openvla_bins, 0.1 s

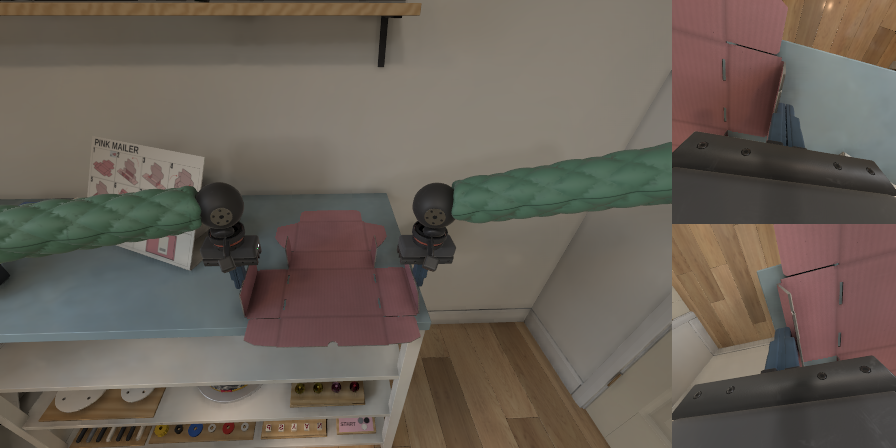R 193 132 698, 0 80 59, -100 1 -3, 0. L -220 134 683, 0 81 58, -100 2 -3, 0. Base. Head -2 35. Camera 564, 0 -81 -58

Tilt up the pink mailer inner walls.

128 127 129 128 128 128 0 128 127 128 128 128 128 12 128 128 128 128 128
